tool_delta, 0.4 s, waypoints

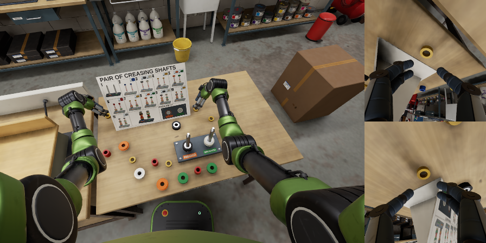R 89 790 619, -43 90 -3, -17 -11 -98, 46, tips 0 -32 145, 12 31 146, -12 31 147. L -472 789 563, 37 90 22, -70 11 71, 47, tips 0 32 146, 12 -31 146, -12 -31 146. Base. Head 0 58. Camera 857, 0 85 52, 100 0 0

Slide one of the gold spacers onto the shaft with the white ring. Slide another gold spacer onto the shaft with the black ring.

R520497540500500500485t500509499i500492499m500492499 L513502536502501508485t500490498i500507500m500507499 B500500500
